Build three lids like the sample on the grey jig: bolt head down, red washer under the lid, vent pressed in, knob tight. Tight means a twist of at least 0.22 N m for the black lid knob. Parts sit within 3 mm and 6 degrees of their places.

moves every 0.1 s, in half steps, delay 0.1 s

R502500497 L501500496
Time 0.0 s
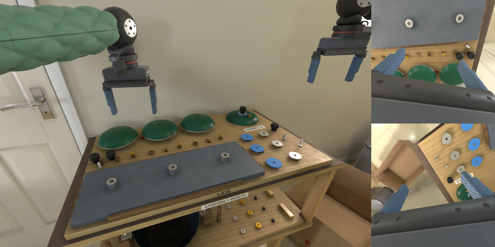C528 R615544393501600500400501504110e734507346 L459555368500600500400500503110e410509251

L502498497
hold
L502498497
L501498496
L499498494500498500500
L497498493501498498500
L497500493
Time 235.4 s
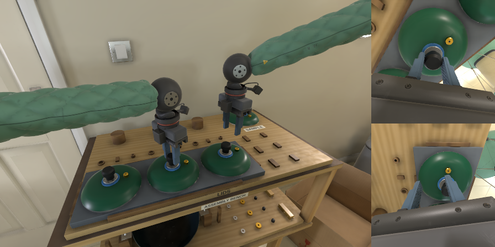C528 R537584386500600500549500413048e655486360 L484594360500600501568500427044e380531290

L503498499499470502500
L503498499499426502500e503490502
L503498499500396500500
L503498499500386500500e504486501
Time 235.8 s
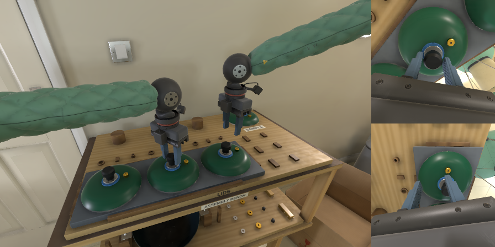C528 R537584386500600500549500413048e655487360 L484594360500600500588500453042e381528290

L503498499500384500500
L504498498500388500500e505490503
L504498498500386500500
L501496498500388500500e504488501
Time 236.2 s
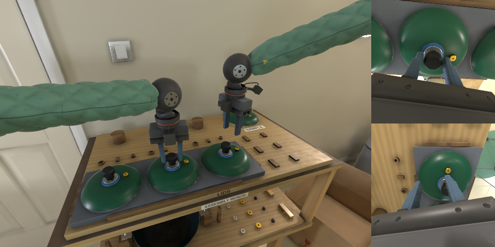C528 R537584386500600500549500413048e655486360 L484594360500600500595500532042e381524289

L501498498500386500500e507482500
L503496499500386500500
L504498498500386500500e508490506
L503498499500388500500e506484502
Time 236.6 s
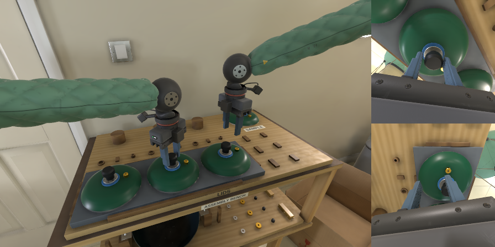C528 R537584386500600500549500413048e655486360 L484594360500600500531500595042e383520288

L501498498500388500500
L501498498500386500500e508486503
L503498499500386500500
L504496498500384500500e512478503
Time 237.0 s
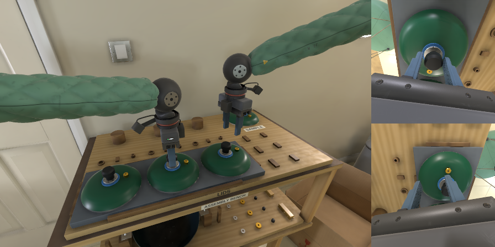C528 R537584386500600500549500413048e655486360 L484594360500600500462500593042e384514287

L504498498500386500500
L504496498500388500500e512480503
L503498499500384500500
L501498498500384500500e512480503
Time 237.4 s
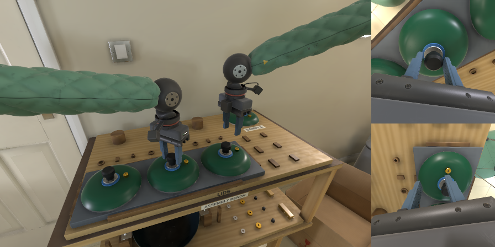C528 R537584386500600500549500413048e655486360 L484594360500600500403500526042e386508286

L501498498500380500500
L501496498500382500500e515474503
L503498499500382500500
L504498498500378500500e519470504
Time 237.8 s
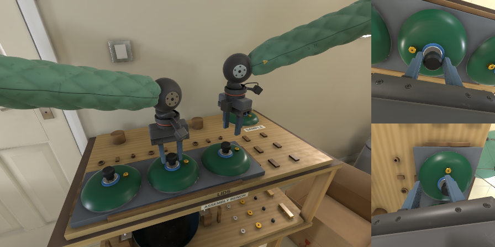C528 R537584386500600500549500413048e655486360 L484594360500600500412500453042e389501285

L504498498500382500500
L503496499500382500500e522470503
L503498499500382500500
L501496498500414500500e517478504
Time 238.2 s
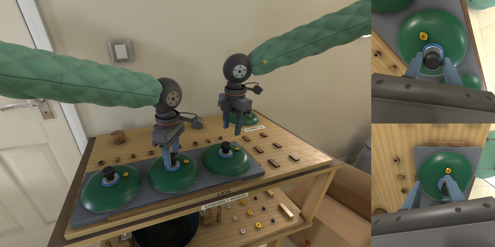C528 R537584386500600500549500413048e655487360 L484594360500600500478500402042e394493284

L501498498500462500500
L503498499
hold
hold
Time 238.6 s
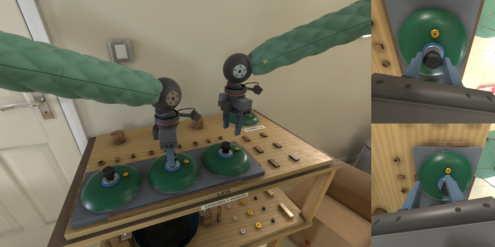C528 R537584386500600500549500413048e655486360 L484594360500600500505500400042e395491284

hold
L502498497500500500487
hold
hold
hold
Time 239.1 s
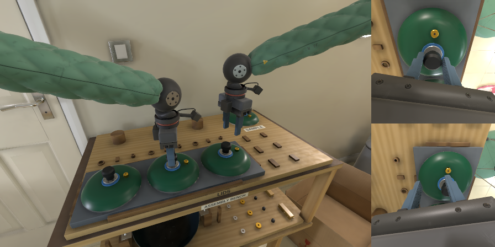C528 R537584386500600500549500413048e655486360 L484594360500600500505500400035e395491284

L503498499
hold
L503498499502514501492
L503498499502556501500
L503498499500596500500e478546514
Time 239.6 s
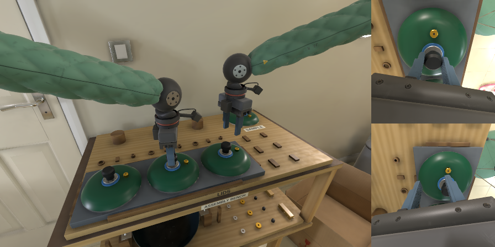C528 R537584386500600500549500413048e655486360 L484594360499600500489500401034e394493284

L503498499501614498500
L503498499501618498500e477552513
L504498498501614498500
L504498498500618500500e483546515
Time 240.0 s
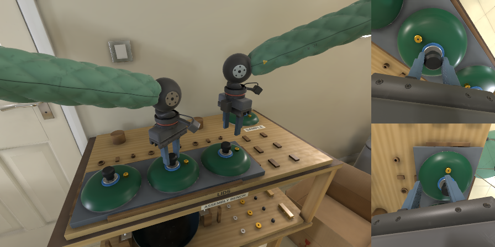C528 R537584386500600500549500413048e655486360 L484594360500600500420500440034e390501285

L504498498500618500500
L504498498500620500500e484544513
L504498498498620499500
L504498498498618499500e487542513
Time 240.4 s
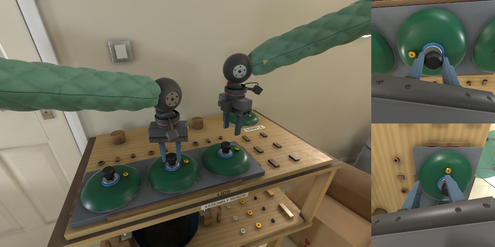C528 R537584386500600500549500413048e655486360 L484594360499600500405499530034e386508287

L504498498498616499500
L504498498500618500500e488540511
L505498496498618499500e489536509
L505498496498616499500
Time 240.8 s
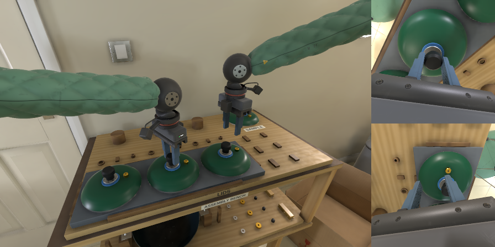C528 R537584386500600500549500413048e655486360 L484594360500600500460499591034e384514287

L505498496498616499500e490538510
L505498496498618499500
L505498496498618499500e492538512
L503498495498618499500e495536511
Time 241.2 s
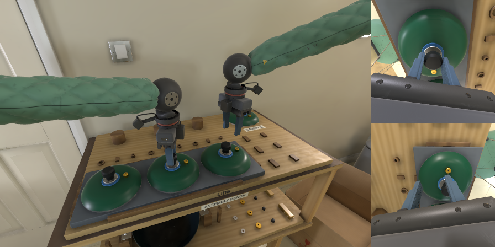C528 R537584386500600500549500413048e655486360 L484594360500600501531499595034e382520288

L502498497500618500500
L502498497499620502500e493536510
L502498497499616502500e498528511
L502498497499616502500
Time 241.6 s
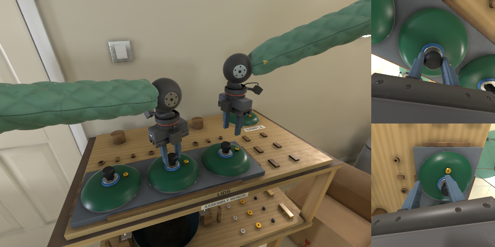C528 R537584386500600500549500413048e655486360 L484594360500600501595499531034e381525289

L502498497499616502500e498530511
L502498497499618502500
L502500497499610502500e499528512
L502500497499572502500
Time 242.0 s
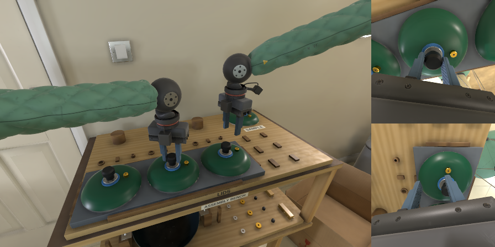C528 R537584386500600500549500413048e655486360 L484594360500600500589500455034e380529290

L502498497499532502500
hold
L504498498500502500504
L504498498500498500500
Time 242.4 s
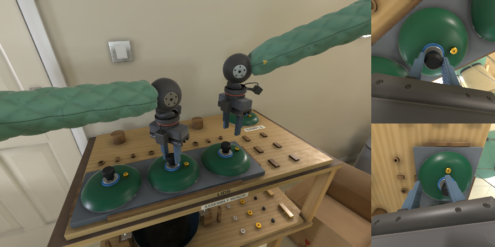C528 R537584386500600500549500413048e655486360 L484594360500600500586500449034e380530290

L504498498500486500500
L504498498500474500500
L504498498500466500500e502502504
L503498499500462500500
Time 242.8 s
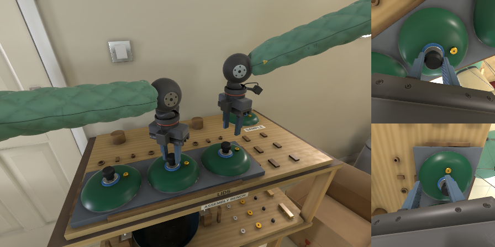C528 R537584386500600500549500413048e655486360 L484594360500600500593500463034e380529290

L504498498500462500500
L504498498500466500514e502500504
L503498499500480500500
R504496498500500500532 L501494498500492500532
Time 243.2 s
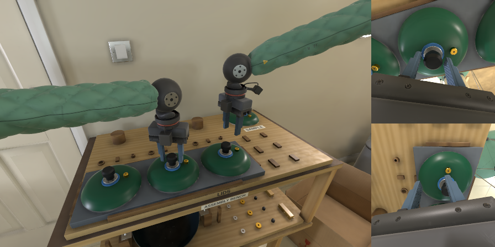C528 R537584386500600500549500413048e655486360 L484594360500600500599500484048e381527290

R509486494 L501480496
R515470489 L501458491
R525454481 L498436482
R530442477 L493424471e492478473
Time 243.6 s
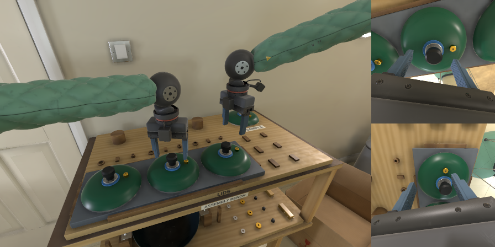C528 R540579384500600500549500413080e659485357 L483587359500600500599500485080e380525287

R534438475 L488420460e487476462
R533444477 L486424454e485480458
R529468479 L487440459
R522492486 L491458470
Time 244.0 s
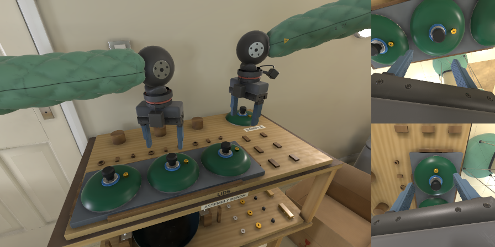C528 R546569379500600500550500413080e667483351 L480571349500600500599500485080e377519278

R513504495 L497478486
hold
hold
R502498497
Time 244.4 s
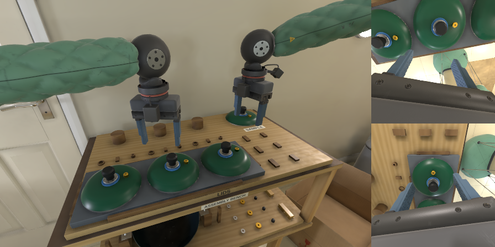C528 R547569379500600500549500413080e668483351 L479569349500600500599500485080e377518277

L502498497
hold
hold
R504498498 L504498498
hold
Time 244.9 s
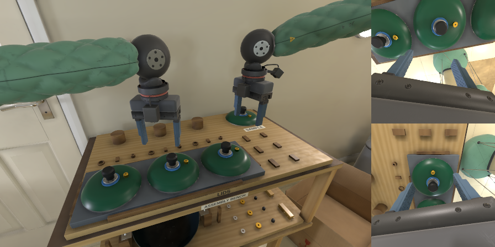C528 R547569379500600500549500413080e668483351 L479569348500600500599500485080e377518277

R502498497
hold
hold
L512524525500500500472
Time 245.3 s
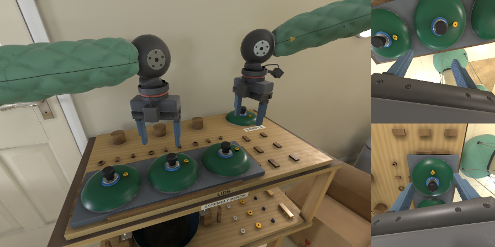C528 R547569378500600500549500413080e668483351 L479569348500600500599500485080e377518277

L521550548500500500466e518522551
L525566559
L521560551
L514556529
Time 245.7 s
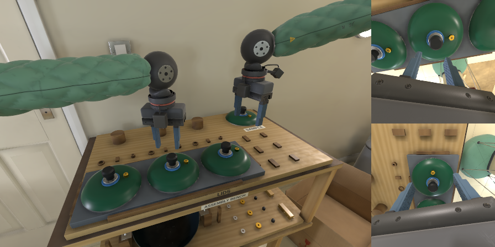C528 R547569379500600500549500413080e668483351 L483581359500600499599500485046e381522287

L506554509e503530521
L501548498
L504540498
L504528498
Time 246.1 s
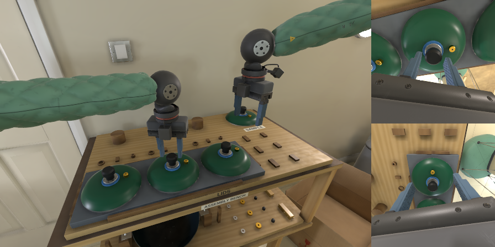C528 R547569378500600500549500413080e668483350 L484591360500600500599500485046e381526289

L503516499
hold
hold
hold
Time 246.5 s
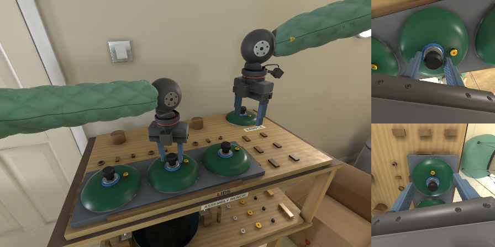C528 R547569378500600500549500413080e668483350 L484594360500600500599500485046e381528290

L504498498500500500483
hold
L503498499
hold
L503498499500498500500
L503498499500494500492
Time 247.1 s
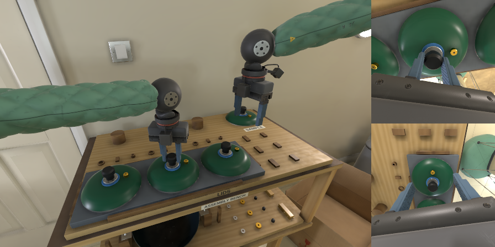C528 R547569378500600500549500413080e668483351 L484594360500600500599500485035e381528290

L503498499502490501500
L503498499502488501500
L503498499500492500500
hold
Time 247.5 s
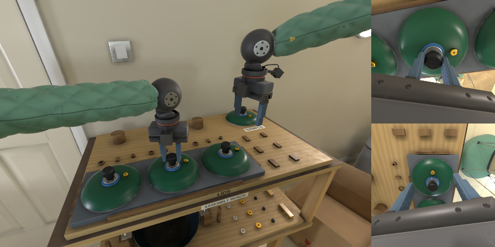C528 R547569378500600500549500413080e668483351 L484594360500600500600500492034e381528290

hold
L503498499502500501514
hold
hold
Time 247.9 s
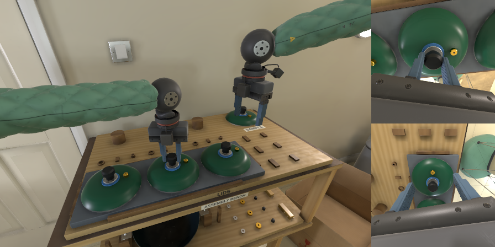C528 R547569378500600500549500413080e668483351 L484594360500600500600500492048e381528290

hold
L502486497500500500532
L502466494e501490496
L500444490e503482492
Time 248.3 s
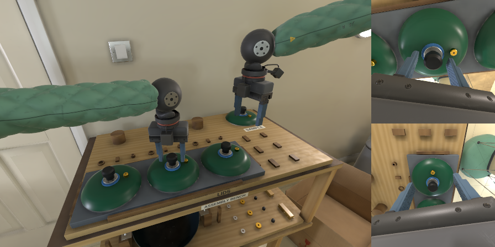C528 R547569379500600500549500413080e668483350 L484592360500600500600500492079e381526289

L496426481e498476482
L493420468e492480473
L487422455e485482461
L484436453e484488460
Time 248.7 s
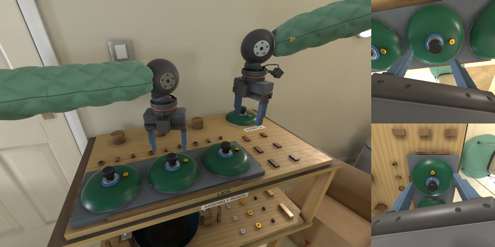C528 R547569378500600500549500413080e668483350 L482576354500600500600500492080e379520282

L487450462
L494470474
L501486488
hold
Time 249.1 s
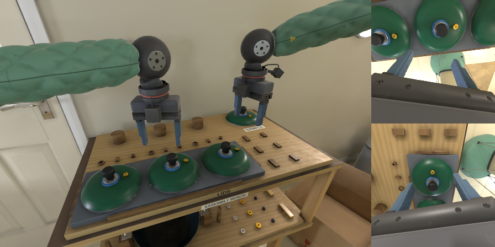C528 R547569378500600500549500413080e668483351 L479569348500600501600500492080e377518277

hold
hold
hold
hold
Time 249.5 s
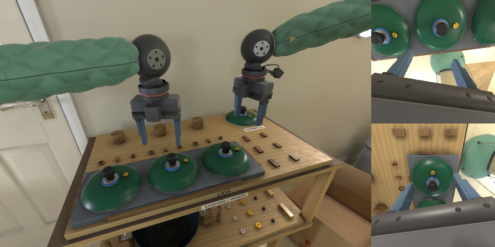C528 R547569379500600500549500413080e668483351 L480569349500600500600500492080e377518277

hold
hold
hold
hold
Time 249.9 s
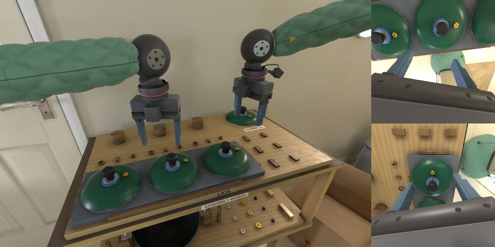C528 R547569378500600500549500413080e668483351 L480569349500600500600500492080e377518277

hold
hold
hold
hold
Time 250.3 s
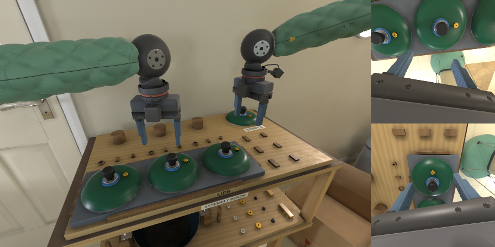C528 R547569379500600500549500413080e668483351 L480569349500600500600500492080e377518277

done
